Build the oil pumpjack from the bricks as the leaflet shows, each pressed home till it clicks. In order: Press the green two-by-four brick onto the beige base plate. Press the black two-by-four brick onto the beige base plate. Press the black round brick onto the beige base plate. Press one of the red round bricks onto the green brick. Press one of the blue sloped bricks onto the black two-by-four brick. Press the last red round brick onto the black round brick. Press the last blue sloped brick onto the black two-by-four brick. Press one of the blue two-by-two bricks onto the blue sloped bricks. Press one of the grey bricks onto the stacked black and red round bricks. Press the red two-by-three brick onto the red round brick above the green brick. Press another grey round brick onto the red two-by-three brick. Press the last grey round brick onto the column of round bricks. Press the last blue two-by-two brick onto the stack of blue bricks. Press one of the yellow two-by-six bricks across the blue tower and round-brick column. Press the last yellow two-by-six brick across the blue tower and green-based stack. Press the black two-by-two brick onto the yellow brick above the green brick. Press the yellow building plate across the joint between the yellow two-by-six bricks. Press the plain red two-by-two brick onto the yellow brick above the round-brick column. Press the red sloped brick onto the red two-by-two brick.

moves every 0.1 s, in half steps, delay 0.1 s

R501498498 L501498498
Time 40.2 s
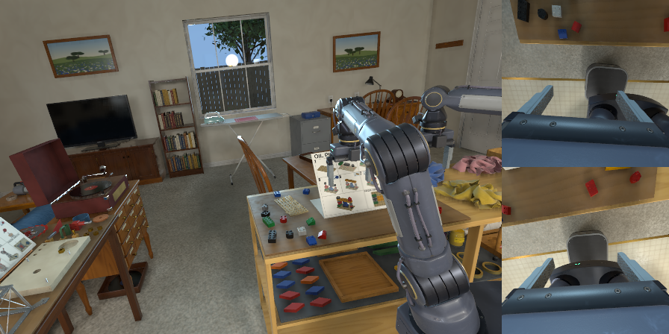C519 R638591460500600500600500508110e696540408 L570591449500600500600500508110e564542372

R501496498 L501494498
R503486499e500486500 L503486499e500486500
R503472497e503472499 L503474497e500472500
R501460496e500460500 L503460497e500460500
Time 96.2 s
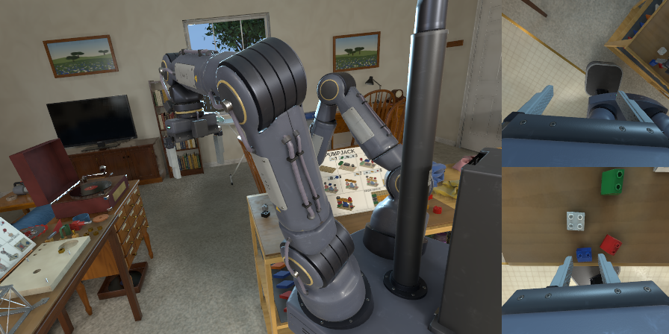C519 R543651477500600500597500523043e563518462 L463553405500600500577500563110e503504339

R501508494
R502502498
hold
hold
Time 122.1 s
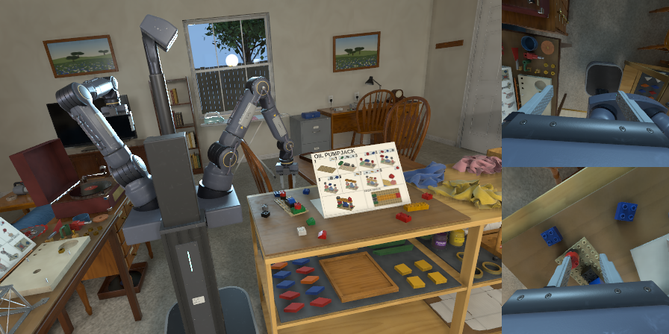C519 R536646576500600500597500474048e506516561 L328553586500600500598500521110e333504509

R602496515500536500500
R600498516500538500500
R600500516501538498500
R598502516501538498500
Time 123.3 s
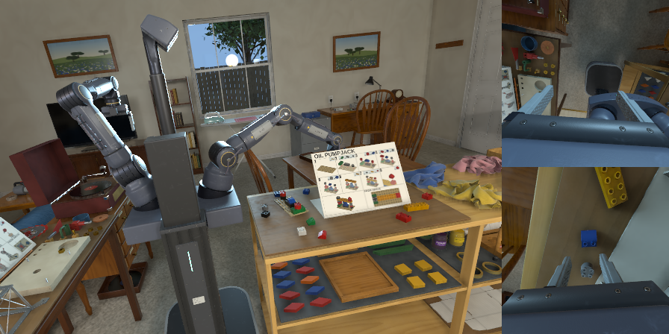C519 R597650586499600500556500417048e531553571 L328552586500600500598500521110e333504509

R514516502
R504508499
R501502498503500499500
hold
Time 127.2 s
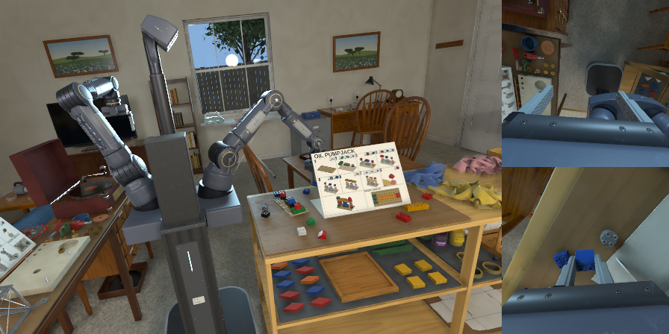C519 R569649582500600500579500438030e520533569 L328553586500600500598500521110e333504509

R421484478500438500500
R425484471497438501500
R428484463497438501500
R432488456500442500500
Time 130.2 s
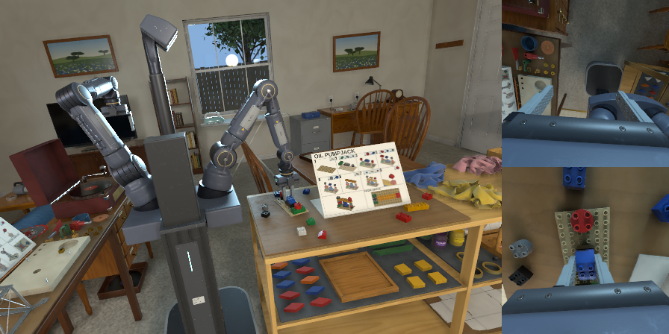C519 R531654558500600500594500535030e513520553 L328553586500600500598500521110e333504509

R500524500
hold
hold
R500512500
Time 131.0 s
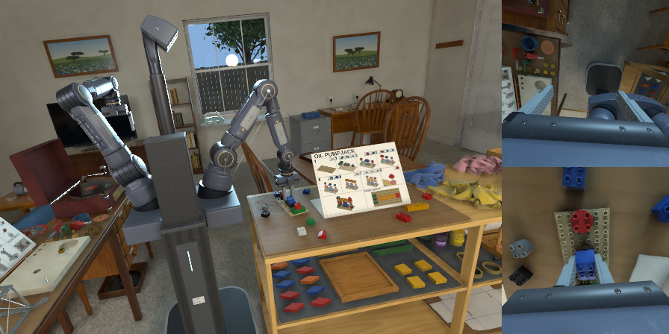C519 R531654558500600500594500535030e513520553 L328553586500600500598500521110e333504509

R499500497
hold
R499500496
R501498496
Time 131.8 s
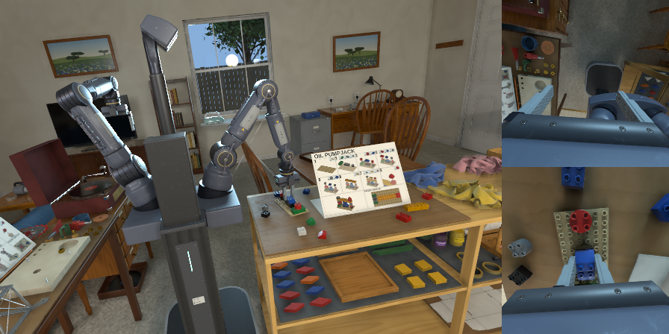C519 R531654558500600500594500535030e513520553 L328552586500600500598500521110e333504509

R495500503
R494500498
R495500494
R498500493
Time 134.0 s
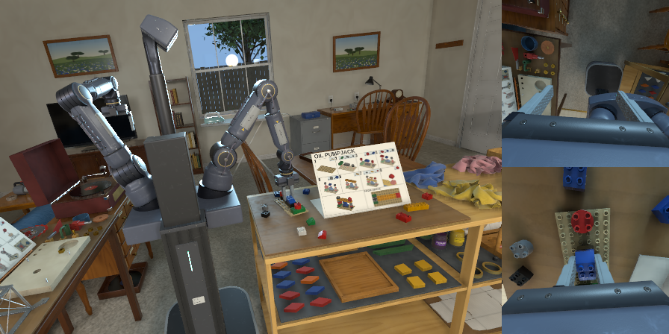C519 R530654558500600500594500535030e513519553 L328552586500600500598500521110e333504509

R506500495
R507500498
R505500504
R500500506
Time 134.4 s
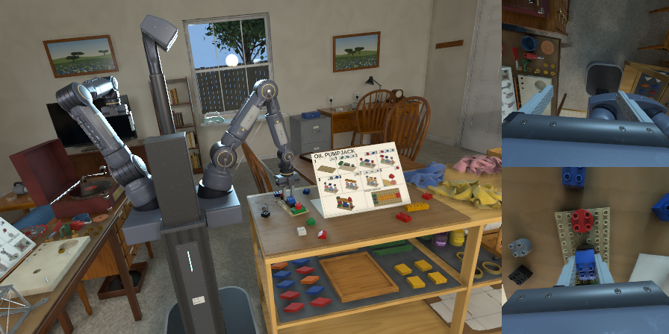C519 R531654558500600500594500535030e513520553 L328552586500600500598500521110e333504509

R496500507
R492500504
R490500499
R492500493
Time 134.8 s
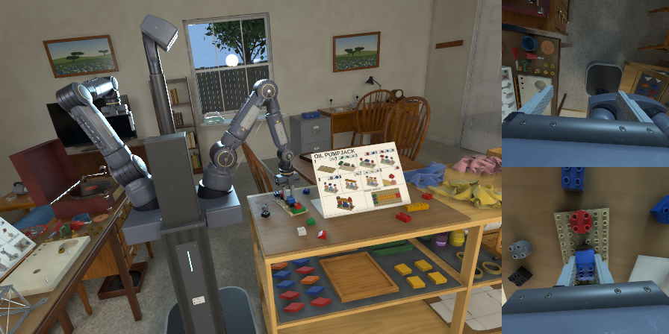C519 R531654559500600499594500535030e513520554 L328552586500600500598500521110e333504509

R499500491
R503500490
R508500494
R509500499
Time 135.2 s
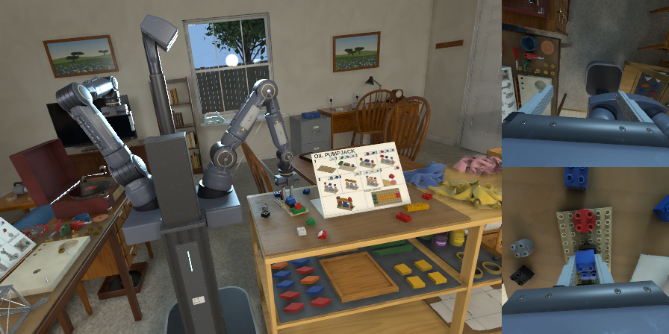C519 R530654558500600500594500535030e513519553 L328553586500600500598500521110e333504509

R504502501
R497504503
R495506503
R495510503
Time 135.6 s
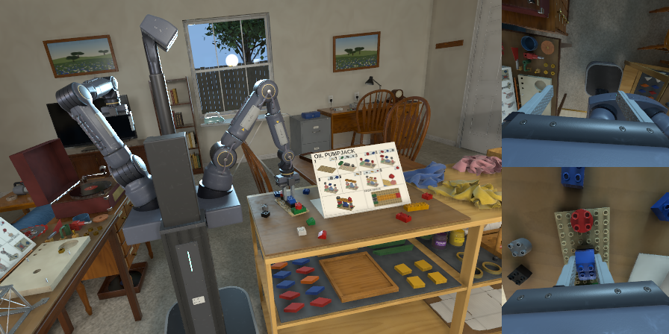C519 R531654558500600500594500535030e513520553 L328552586500600500598500521110e333504509

R495518503
R495524503
hold
hold
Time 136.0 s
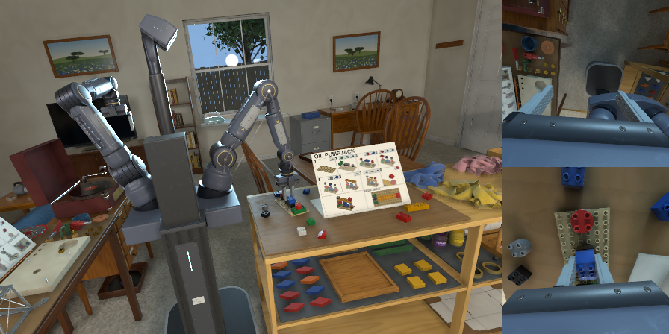C519 R531654558501600500594499535030e514520553 L328553586500600500598500521110e333504509

hold
R497512501
R498500499500500500500
R498490499
R498484499
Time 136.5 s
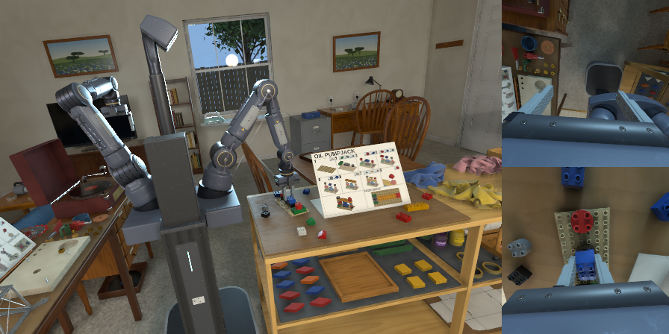C519 R531654558501600500594499535030e513520553 L328553586500600500598500521110e333504509

hold
R498494499
hold
hold
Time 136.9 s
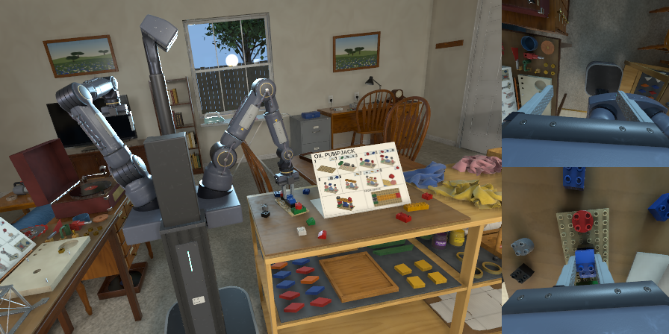C519 R531652558501600500594499535030e511518552 L328552586500600500598500521110e333504509

hold
R501500498
R501502498
R501508498
R503510499499500502500
R503510499
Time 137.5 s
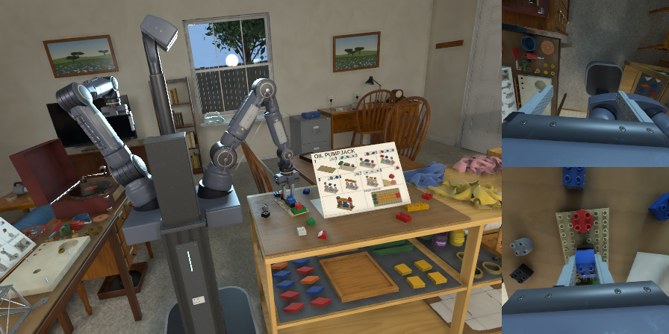C519 R531653558501600500594499535030e512519552 L328552586500600500598500521110e333504509

R501510498
R499510497
R499514497
R499520497
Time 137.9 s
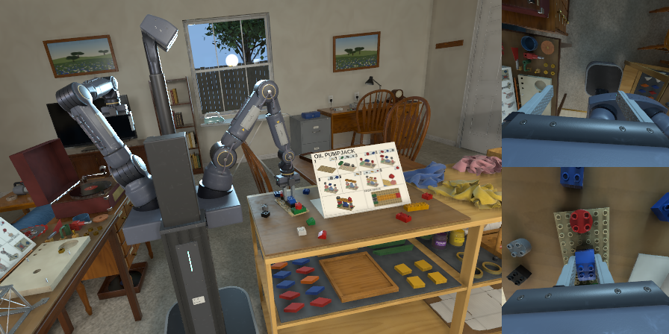C519 R532655558500600500594500535030e514520553 L328552586500600500598500521110e333504509

R499518497500500500500
hold
hold
R499510497500500500518
R498502499
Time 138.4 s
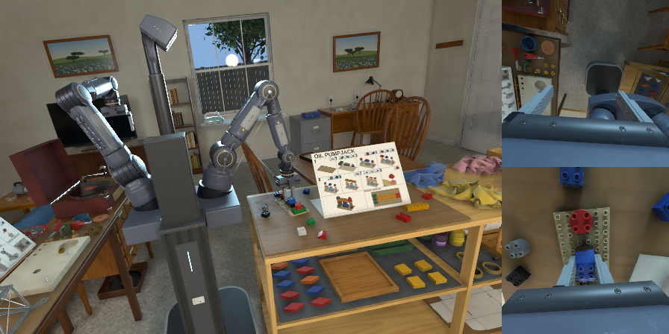C519 R532655558500600500594500535030e515521553 L328553586500600500598500521110e333504509

R498500499
hold
hold
R501498498
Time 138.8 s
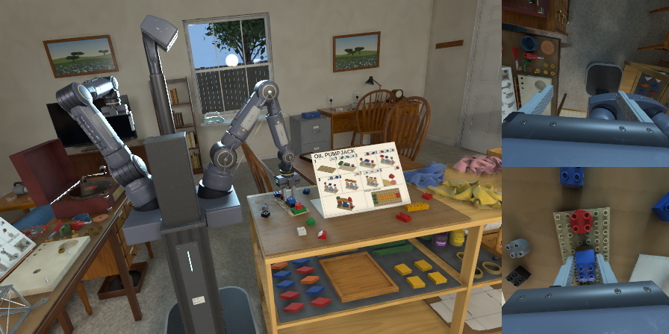C519 R531655558500600500594500535044e514521553 L328553586500600500598500521110e333504509

hold
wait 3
R498500499
R498498499
R498486499
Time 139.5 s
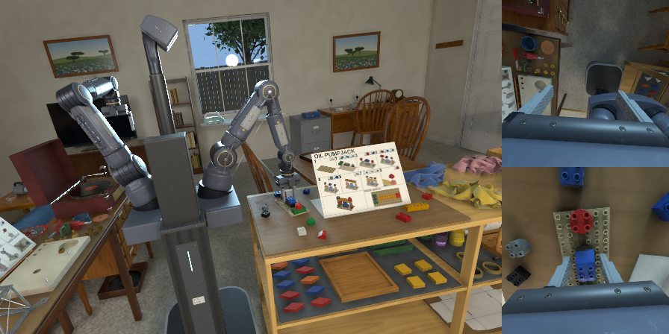C519 R531655558500600500594500535048e514520553 L328552586500600500598500521110e333504509

R502472501500502500500
R511458512500508500500
R523454526500518500500
R538466541500532500500
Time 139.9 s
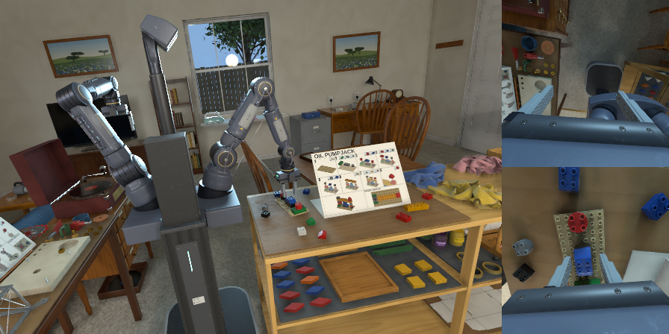C519 R533649560500600500595500531048e510517552 L328552586500600500598500521110e333504509

R547482550500542500500
R552494556500548500500
R550500553502548501500
R550504553503550499500
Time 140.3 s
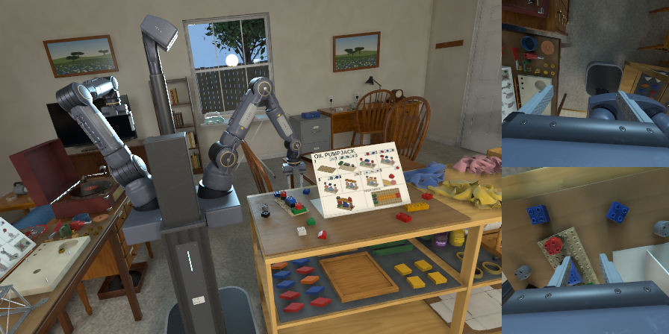C519 R543645571500600499600500500048e508517557 L328553586500600500598500521110e333504509

R549508553501548498500
R547512552500544500500
R543518549500540500500
R536524538501530498500
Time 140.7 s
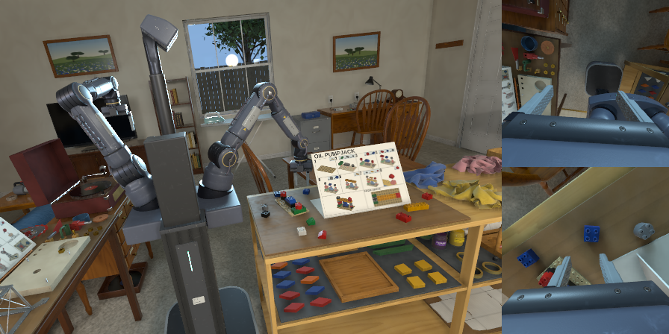C519 R553647582500600500594500467048e513523565 L328553586500600500598500521110e333504509

R525526527501518498500
R515522513
R505516504502502501500
R500508500
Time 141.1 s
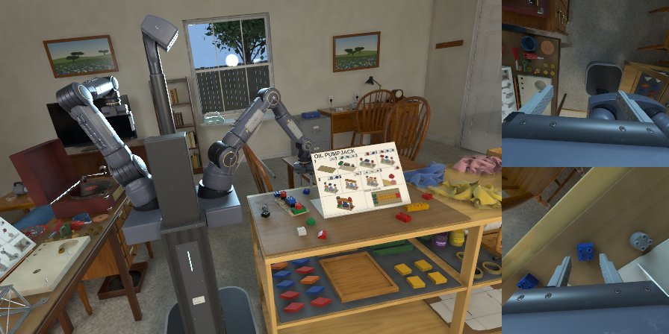C519 R558653587500600500590500456048e517529570 L328553586500600500598500521110e333504509

hold
hold
hold
R499516497
R500534500
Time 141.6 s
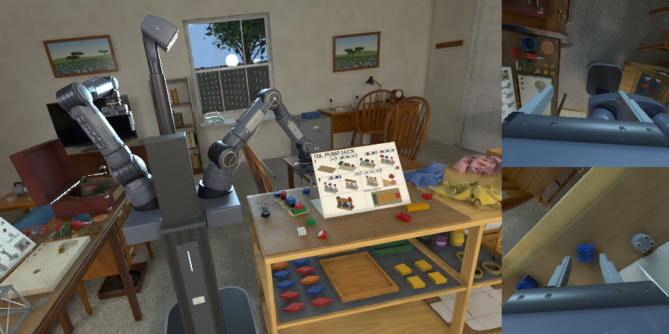C519 R558654587500600500590500456048e517530570 L328553586500600500598500521110e333504509

R500536500
R501526498501500498460
R499514497501500498460
R499506497500500500460
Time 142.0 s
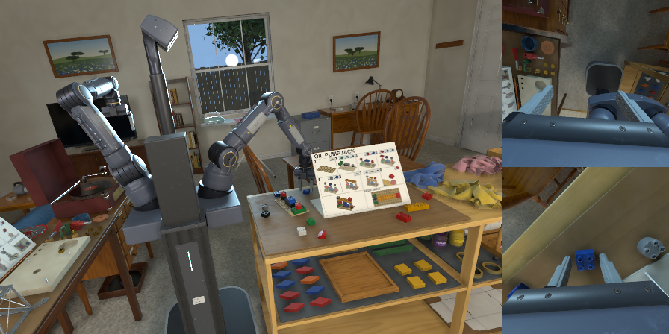C519 R559660587500600500590500456048e520535572 L328553586500600500598500521110e333504509

hold
hold
R499498497500500500463
hold
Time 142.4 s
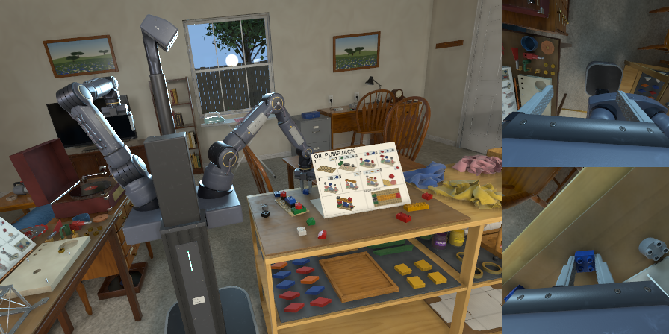C519 R559661587500600500590500456031e521536572 L328553586500600500598500521110e333504509

hold
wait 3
R498484499
R497468497
R491448489500506500500
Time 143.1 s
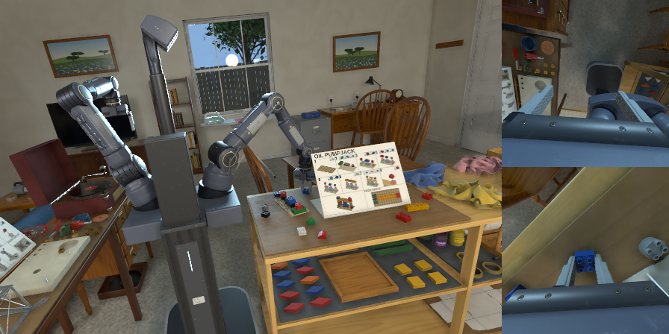C519 R559660587500600500590500456030e520535572 L328553586500600500598500521110e333504509

R482436478500514500500
R468440461500526500500
R456456445500538500500
R451466437500546500500
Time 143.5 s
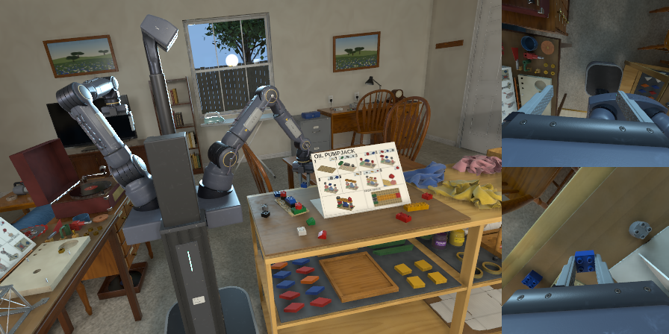C519 R555649583500600500585500447030e514525568 L328553586500600500598500521110e333504509

R449472434500548500500
R449476436499548502500
R449480436499546502500
R451486437500542500500
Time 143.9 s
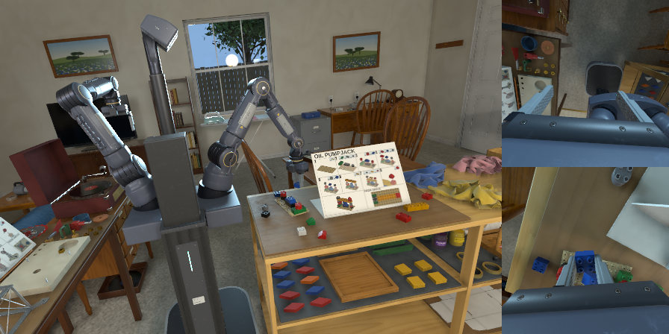C519 R545643570500600500562500421030e506516561 L328553586500600500598500521110e333504509

R454492438500538500500
R462502448500528500500
R469514459500518500500
R480518475
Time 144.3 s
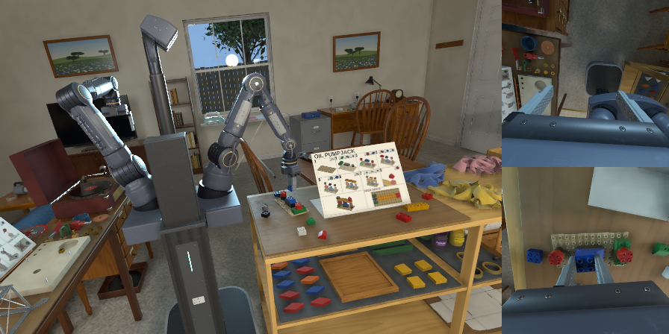C519 R535641557500600500538500408030e502512556 L328553586500600500598500521110e333504509

R492516491
R499508497
hold
hold
